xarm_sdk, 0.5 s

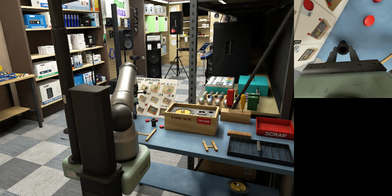R 675 272 54, 0 0 -100, -76 -65 0, 37. Base. Camera -688 -463 655, 86 40 -31, 40 -91 -4
arm.set_servo_cartesian([675.4, 272.3, 54.0, 180.0, 0.1, -49.7])
arm.set_gripper_position(286)
base.move(0.0, 0.0, 0.0)

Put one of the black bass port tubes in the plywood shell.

arm.set_servo_cartesian([673.1, 242.6, 87.3, 180.0, 0.1, -49.7])
arm.set_gripper_position(209)
base.move(0.0, 0.1, 0.0)
